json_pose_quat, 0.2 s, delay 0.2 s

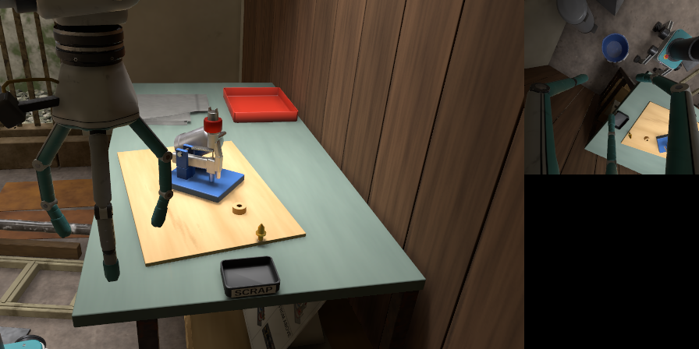R 383 -474 253, -1 0 -100, 2 100 0, 105, tips 0 -58 200, 52 30 200, -52 30 200. Camera 403 -923 562, 29 84 -46, 95 -30 5
{"arm": {"position": [0.383, -0.474, 0.253], "rotation": [0.003, -0.009, -1.000, 0.000], "gripper": 0.105, "thumb": [0.000, -0.058, 0.200], "index": [0.052, 0.030, 0.200], "middle": [-0.052, 0.030, 0.200]}}

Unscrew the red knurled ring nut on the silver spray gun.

{"arm": {"position": [0.428, -0.382, 0.239], "rotation": [0.001, -0.020, -1.000, -0.001], "gripper": 0.071, "thumb": [0.000, -0.039, 0.200], "index": [0.035, 0.020, 0.200], "middle": [-0.035, 0.020, 0.200]}}
